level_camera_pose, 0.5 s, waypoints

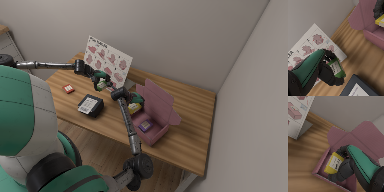R -17 785 623, -1 100 0, 71 1 71, 76, tips 15 2 124, 21 93 125, 4 93 126, -12 93 122, -28 89 109. L -215 778 771, 0 100 0, -72 0 -69, 76, tips 15 -3 124, 21 -94 126, 4 -94 125, -12 -93 121, -28 -90 109. Base. Camera 937, 5 74 67, 100 -6 0
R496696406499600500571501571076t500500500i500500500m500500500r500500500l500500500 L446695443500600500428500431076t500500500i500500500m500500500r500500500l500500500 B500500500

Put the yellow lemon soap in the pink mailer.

R503708408494600505572501570061t501513501i500492500m500496500r500499500 L446694443500600500428500431061t500486500i500507501m501503500r500502500
